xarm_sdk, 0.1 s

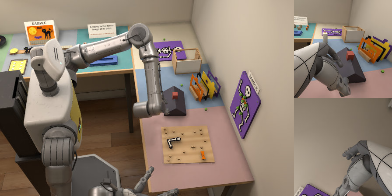R 434 -405 294, 84 54 3, 54 -84 0, 104, tips 9 -10 133, 25 112 135, 7 113 135, -11 113 131. L 571 72 111, 66 1 -75, -2 -100 -3, 18, tips 16 -27 122, 17 -75 124, 6 -47 80, -11 -44 71. Base. Camera 303 -826 1233, 12 65 -75, 98 -18 0
right.set_servo_cartesian([434.1, -404.7, 294.4, 0.2, -88.5, -147.6])
right.set_gripper_position(850)
right.move_thumb(8.8, -9.9, 133.1)
right.move_index(24.9, 112.2, 134.9)
right.move_middle(6.5, 112.7, 135.4)
right.move_ring(-11.4, 113.1, 131.4)
left.set_servo_cartesian([571.0, 72.3, 110.6, -177.8, -41.2, -2.4])
left.set_gripper_position(145)
left.move_thumb(15.8, -27.0, 121.9)
left.move_index(17.4, -74.9, 123.7)
left.move_middle(6.5, -46.8, 80.1)
left.move_ring(-10.6, -43.7, 71.3)
base.move(0.0, 0.0, 0.0)

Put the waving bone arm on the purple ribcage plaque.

right.set_servo_cartesian([434.1, -405.1, 294.3, 3.1, -88.5, -150.4])
left.set_servo_cartesian([569.3, 18.6, 99.5, -178.5, -41.7, 0.0])
left.set_gripper_position(149)
left.move_thumb(15.2, -27.0, 121.9)
left.move_index(17.1, -75.3, 123.5)
left.move_middle(6.2, -47.0, 80.2)
left.move_ring(-10.6, -43.9, 70.8)
